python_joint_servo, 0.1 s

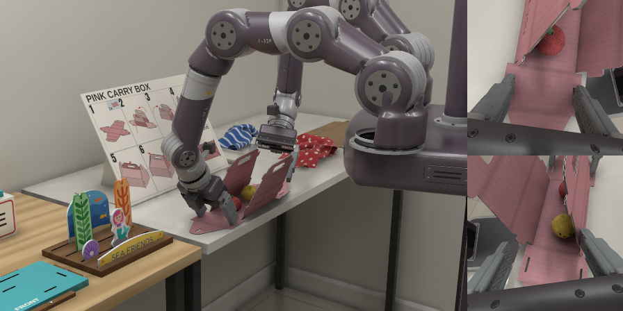R joints 28 48 23 103 60 46 -3, 371 -198 69, 4 68 -73, 99 8 12, 92. L joints -9 60 20 80 59 42 30, 442 -1 19, -17 -56 -81, -96 29 0, 80. Torso joints 749. Base. Camera -20 1342 561, 29 -92 -27, -95 -30 0
right.servo_j([0.487, 0.838, 0.399, 1.800, 1.042, 0.799, -0.045])
right.gripper.move(0.092)
left.servo_j([-0.155, 1.051, 0.347, 1.401, 1.030, 0.738, 0.516])
left.gripper.move(0.080)
torso.move(0.749)
base.move(0.000, 0.000, 0.000)

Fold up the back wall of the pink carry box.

right.servo_j([0.528, 0.821, 0.487, 1.831, 1.191, 0.784, -0.249])
left.servo_j([-0.160, 1.065, 0.352, 1.393, 1.043, 0.726, 0.513])
